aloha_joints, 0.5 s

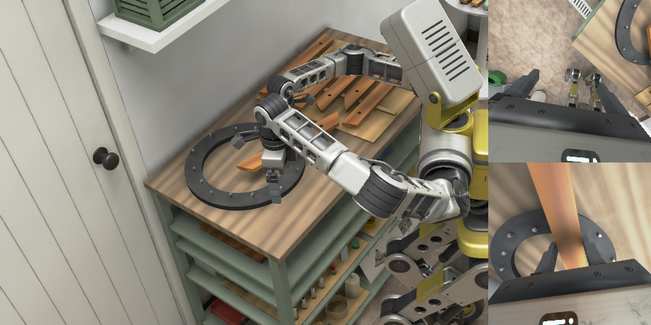R joints 87 29 -77 85 -93 102 10, 496 -128 80, -1 0 -100, -71 71 0, 47. L joints 149 39 -126 85 -49 102 -145, 421 250 303, 0 0 -100, 0 -100 0, 110. Torso joints 326. Base. Camera 118 1263 1349, 26 -69 -68, -96 -23 -14
[2.605, 0.684, -2.200, 1.476, -0.849, 1.773, -2.529, 1.00, 1.521, 0.502, -1.336, 1.479, -1.631, 1.781, 0.181, 0.43, 0.326, 0.000, 0.000, 0.000]

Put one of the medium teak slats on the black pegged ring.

[2.606, 0.683, -2.199, 1.476, -0.847, 1.773, -2.527, 1.00, 1.540, 0.163, -1.389, 1.088, -1.684, 1.714, -0.236, 0.34, 0.326, 0.000, 0.000, 0.000]
